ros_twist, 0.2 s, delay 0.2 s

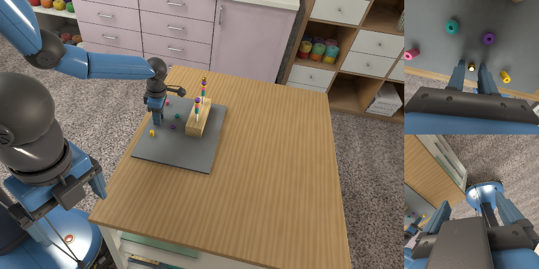R 533 106 344, 0 0 -100, 0 -100 0, 94. L 249 588 29, 0 0 -100, 50 -87 0, 29. Base. Camera 809 43 771, -37 58 -73, 80 60 7

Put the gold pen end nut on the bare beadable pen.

right_twist: {linear: {x: 0.000, y: 0.000, z: 0.000}, angular: {x: 0.00, y: 0.00, z: 0.00}}
right_gripper: {position: 0.094}
left_twist: {linear: {x: 0.002, y: 0.001, z: -0.005}, angular: {x: 0.00, y: 0.00, z: 0.00}}
left_gripper: {position: 0.010}
cmd_vel: {linear: {x: 0.000, y: 0.000}, angular: {z: 0.00}}
